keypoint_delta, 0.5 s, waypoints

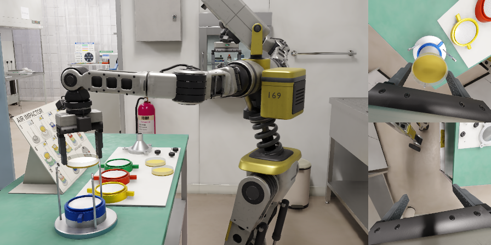R 200 124 1818, 0 100 0, -100 0 -7, 110. L -275 300 964, 1 100 -1, 83 0 56, 84. Base. Camera 496, 0 21 98, 100 1 0

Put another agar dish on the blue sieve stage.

R500500500 L500590499495500498503500503 B500500500
